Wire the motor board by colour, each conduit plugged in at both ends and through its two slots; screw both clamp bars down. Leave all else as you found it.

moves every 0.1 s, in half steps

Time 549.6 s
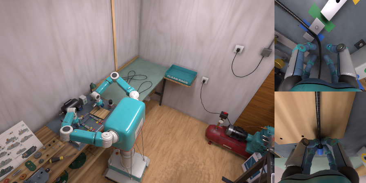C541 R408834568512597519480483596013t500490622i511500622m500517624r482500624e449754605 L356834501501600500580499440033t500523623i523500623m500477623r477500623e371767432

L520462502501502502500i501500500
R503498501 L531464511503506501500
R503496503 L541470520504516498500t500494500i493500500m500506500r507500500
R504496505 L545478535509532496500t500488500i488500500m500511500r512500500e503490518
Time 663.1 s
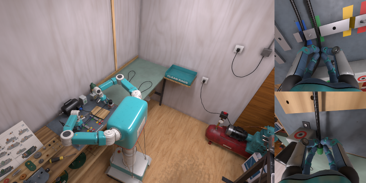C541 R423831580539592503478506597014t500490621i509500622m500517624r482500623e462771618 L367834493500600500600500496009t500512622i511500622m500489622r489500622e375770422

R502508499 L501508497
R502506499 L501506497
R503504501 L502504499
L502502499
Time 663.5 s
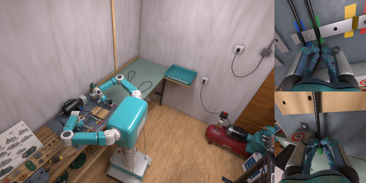C541 R423833580540592503478506597014t500490621i509500622m500517624r482500623e461772618 L367836493500600500600500496009t500512622i511500622m500489622r489500622e375771423

hold
R502498499
hold
hold
L495498502500520500500
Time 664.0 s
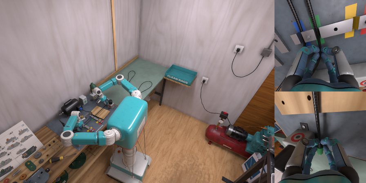C541 R423834580540592503478506597014t500490621i509500622m500517624r482500623e461772618 L367837493500600500600500494009t500512622i511500622m500489622r489500622e375771423

R502496499 L490498507500540500500
R499496498 L489498509500548500500
L489498509502552499500m500513493r513500493
L491498510502554499500t500495497i493500496m500508496r507500496
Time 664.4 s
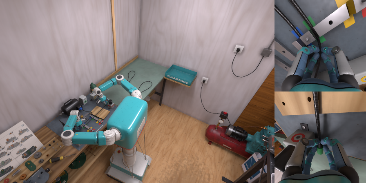C541 R422833580540592503478506597014t500490621i509500622m500517624r482500623e461772618 L365837495501600500593500463009t500512622i511500622m500489622r489500622e375772425

R502498499 L495498509500550500500t500504499i503500499m500497499r497500499
R502498499 L496498506501532502500t500510501i510500501m500489501r489500501
L498498501501516502500t500511501i512500501m500488501r488500501
Lt500511502i514500503m500486502r487500502
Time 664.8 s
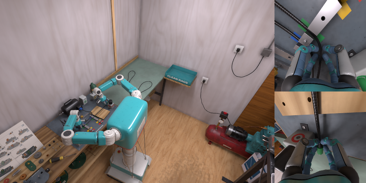C541 R422833580540592503478506597014t500490621i509500622m500517624r482500623e461772618 L363837496500600500580500440025t500520622i516500621m500481622r481500622e375772426

L503498501t500509501i513500502m500492501r490500501
Li513500503m500494501
Li513500503r495500501
Lt500501500i507500502m500499500r499500500
L506496504t500494498i497500499m500507497r508500497
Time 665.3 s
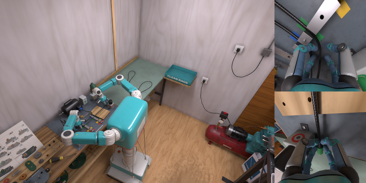C541 R422833580540592503478506597014t500490621i509500622m500517624r482500623e461772618 L363837496500600500580500440037t500526623i518500621m500476623r474500623e375772425

L506484504t500489496i491500496m500513495r514500495
L508470503t500488496i489500495m500515494r516500494
L513462501i491500496m500510496r511500496
L518468501t500505503i511500504m500492504r492500504
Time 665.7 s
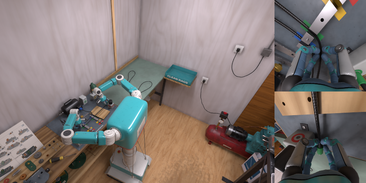C541 R422833580540592503478506597014t500490621i509500622m500517624r482500623e461772618 L365832497500600500580500440013t500515619i509500617m500489618r488500618e375770425

L512482501t500508504i514500506
Lr489500505
hold
L506494499t500495501i495500501m500504501r505500501 B500500500
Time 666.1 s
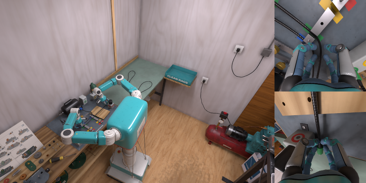C541 R422833580540592503478506597014t500490621i509500622m500517624r482500623e461772618 L366830497500600500580500440030t500522623i521500623m500479623r478500623e375769425

L519480504500502500500t500488500i488500500m500511500r511500500
L532472512502508499500t500488500m500512500r512500500
R503496501 L541478528504520498500t500496498i494500498m500506498r506500498
R503496503 L543486542504534500500t500499500i498500500m500502500r502500500
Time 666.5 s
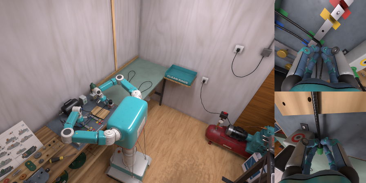C541 R422833580540592503478506597014t500490621i509500622m500517624r482500623e461772618 L371826499500600501577500436011t500512623i512500623m500487623r487500624e375767427

R504498505 L543494553504542500500t500498499i497500499m500503499r503500499
R504498505 L546498558505546498500t500493498i492500497m500508497r508500497
L546498558507548497500t500490495i486500493m500514493r514500493
L543502557508548499500t500501500i501500500m500499500r499500500
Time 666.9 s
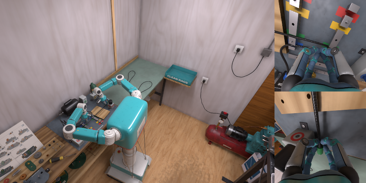C541 R423833581540592503478506597014t500490621i510500622m500517624r482500623e462772618 L381826512503600505549503413002t500508621i507500621m500492621r492500621e375769438

L540510556508548499500t500499500i498500499m500502499r502500499
L535514548506542499500t500503501i502500501m500498501r498500501
L520508526504524500500t500498499i495500498m500504498r504500498
L508502508502508499500t500494497i490500495m500510495r510500495
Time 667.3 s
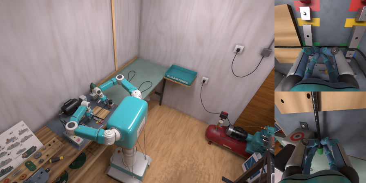C541 R423833581540592503478506597014t500490621i510500622m500517624r482500623e462772618 L388828523505600508521507403005t500510622i508500622m500491622r491500622e377772446

Lt500492496i487500493m500513493r513500493
Lt500497498i494500497m500506497r506500497
Lt500500501i499500500m500502500r501500500
Lt500500501
Lt500499500i498500499m500502499
Lt500501501i502500501m500498501r498500501
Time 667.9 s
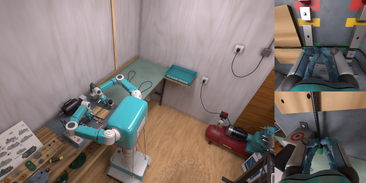C541 R423833581540592503478506597014t500490621i510500622m500517624r482500623e462772618 L388829523506599509521507402004t500509623i507500622m500492622r492500622e377772446

R504498498 L500504500
R507498497 L500512500i502500501m500499501r498500501
L502518499499500503500
L502518499
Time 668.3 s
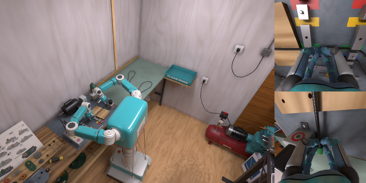C541 R423833581540592503478506597014t500490621i510500622m500517624r482500623e462772618 L388832523505600508521507402006t500510623i509500623m500490623r491500623e377774447

L504514498
L504512498
L504508498
L502504499
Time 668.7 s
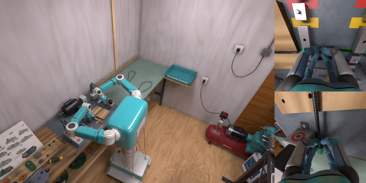C541 R423833581540592503478506597014t500490621i510500622m500517624r482500623e462772618 L388835522505600508521507402006t500510623i509500623m500490623r490500623e377775447

hold
hold
R486496502497482503500 L502498499
R469494505495464509500
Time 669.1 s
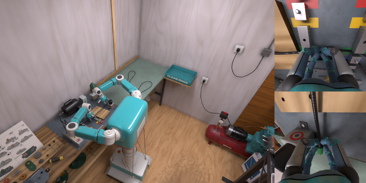C541 R421833581538593505469507595014t500490621i510500622m500517624r482500623e461772618 L388835523505600508521507402006t500510623i509500623m500490623r490500623e377776447

R460494504496456511500 L502498499
R458494503496454511500
R455494502494452511500
R455494502494452511500
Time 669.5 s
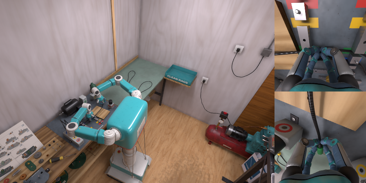C541 R412833582528595512441508581014t500490621i510500622m500517624r482500623e458772615 L388835522505600508521507402006t500510623i509500623m500490623r490500623e377776447

R456496500494450511500
R455496496493450510500
R455494496493450510500
R454494494492450512500e491494491
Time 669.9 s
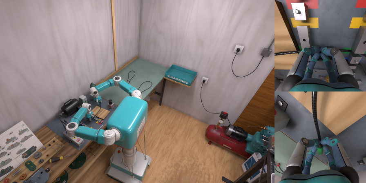C541 R400833582514598515413505548014t500490621i510500622m500517624r482500623e454773612 L388835523505600508521507402006t500510623i509500623m500490623r490500623e377776447

R456494494492452512500
R457494491494452511500
R457496491494450511500
R458496488494450511500
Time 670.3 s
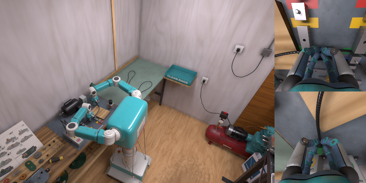C541 R391832581502599513401500517014t500490621i510500622m500517624r482500623e452772610 L388835523505600508521507402006t500510623i509500623m500490623r490500623e377776447

R459494487494452511500
R458494488494452511500
R451494484495464509500 Li501500500
R450494481498476505500
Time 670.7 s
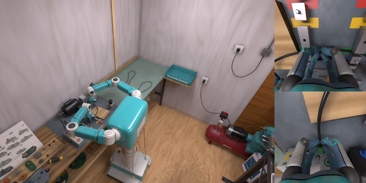C541 R379832577491599507402492482014t500490621i510500622m500517624r482500623e450774607 L388835523505600508521507402006t500510623i510500623m500490623r490500623e377776447

R455494478499488503500
R466496482
R481496491
R494496496
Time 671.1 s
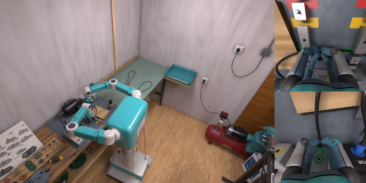C541 R373832574490599506403492479014t500490621i510500622m500517624r482500623e444775600 L388835523505600508521507402006t500510623i510500623m500490623r490500623e377776447

R499496498
hold
hold
Lt500499499
R503494501
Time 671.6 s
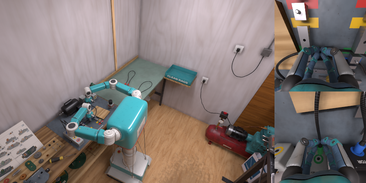C541 R372831574490599506403492479014t500490621i510500622m500517624r482500623e444775599 L388835523505600508521507402006t500510623i510500623m500490623r490500623e377776447

R497490508
R491486515
R492488512 Li499500500
R496492506
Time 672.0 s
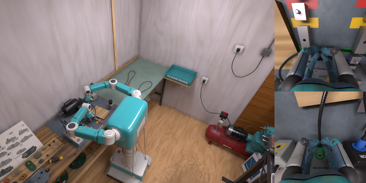C541 R371830577490599506403492479014t500490621i510500622m500517624r482500623e444774599 L388835523505600508521507402006t500509623i510500623m500490623r490500623e377776447

hold
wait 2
R500498500 Lt500500501
R496498502
R494496505
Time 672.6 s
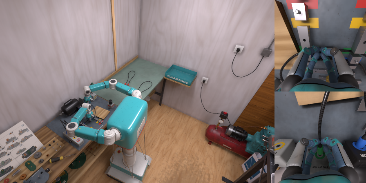C541 R370830577490599506403492479014t500490621i510500622m500517624r482500623e443774598 L388835523505600508521507402006t500509623i510500623m500490623r490500623e377776447

R492496506
R492496506 Lt500501500
R490496507
R488496508
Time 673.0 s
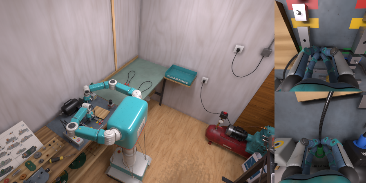C541 R369830578491599506402492479014t500490621i510500622m500517624r482500623e442775597 L388835522505600508521507402006t500509623i510500623m500490623r490500623e377776447

R487496510
R485496511 Lt500501500
R483496512
R482496513
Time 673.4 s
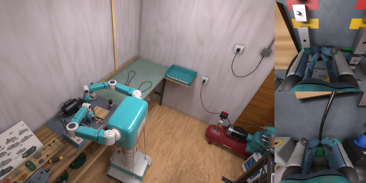C541 R368830578492599506402493479014t500490621i510500622m500517624r483500623e441775595 L389835522505600508521507402006t500510623i510500623m500490623r490500623e377776447

R485496511
Lt500499500
hold
hold
R492496506
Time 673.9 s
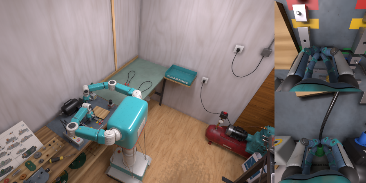C541 R367830579492599506402493479014t500490621i510500622m500517624r482500623e441775595 L389835522505600508521507402006t500510623i510500623m500490623r490500623e377776447

R494496505t500520487i472500477m500463474
R494496505t500513492i480500485m500471482r528500483
Rt500499499i498500496m500489494r510500495
Rt500489502i511500501m500503499r497500500
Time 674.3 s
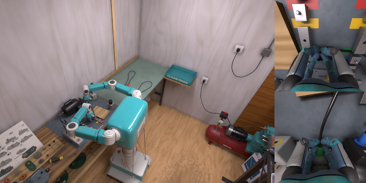C541 R367830579491599506402493479014t500489621i510500622m500518624r482500623e441775595 L389835522505600508521507402006t500510623i510500623m500490623r490500623e377776447

Rt500487502i513500501m500505499r495500500
Rt500487503i513500502m500505499r495500500
Rt500494501i508500501m500505499r495500500
Rt500499500i503500500r494500499
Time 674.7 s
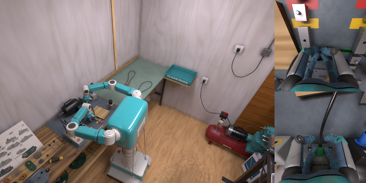C541 R367830579491599507402492480033t500476623i523500623m500522623r480500623e442775595 L389835522505600508521507402006t500510623i510500623m500490623r490500623e377776447

Ri499500500r494500500
Ri499500500r493500500
Rt500501500
Rr493500501
Rm500499500r493500501 Li501500500
R494492507r492500501 L500496500
